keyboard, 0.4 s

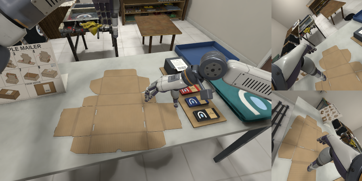R 103 413 336, -9 100 3, -97 -9 22, 96, tips 15 -12 123, 21 106 124, 4 106 125, -13 107 122, -28 104 102. L -78 184 489, 0 100 0, 21 0 -98, 96, tips 15 12 123, 21 -106 124, 4 -106 125, -13 -107 122, -28 -104 102. Base. Head -12 46. Camera 553, 0 72 69, 100 0 0

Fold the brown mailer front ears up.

R> a2 s5 q2
